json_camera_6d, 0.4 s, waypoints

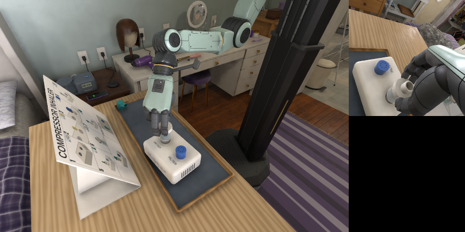R -33 30 602, 1 75 66, -24 64 -73, 42, tips 19 25 148, 31 86 150, 8 86 149, -13 52 68. Camera 574, 0 -75 -66
{"arm": {"position": [-0.033, 0.030, 0.602], "rotation": [0.970, 0.156, -0.186, -0.243, 0.644, -0.726], "gripper": 0.042, "thumb": [0.019, 0.025, 0.148], "index": [0.031, 0.086, 0.150], "middle": [0.008, 0.086, 0.149], "ring": [-0.013, 0.052, 0.068]}}

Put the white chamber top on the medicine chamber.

{"arm": {"position": [-0.032, 0.036, 0.608], "rotation": [0.970, 0.156, -0.186, -0.243, 0.644, -0.726], "gripper": 0.027, "thumb": [0.020, 0.040, 0.146], "index": [0.030, 0.077, 0.148], "middle": [0.008, 0.079, 0.148], "ring": [-0.013, 0.052, 0.068]}}
